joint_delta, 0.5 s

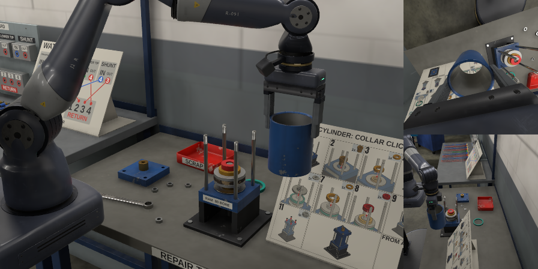R joints 59 41 56 0 83 -59, 342 -468 316, 0 1 -100, -1 100 1, 90. Torso joints 561. Base. Camera -528 -850 665, 77 53 -36, 57 -82 -2

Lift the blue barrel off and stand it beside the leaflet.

R546620473499404454486 B500500500
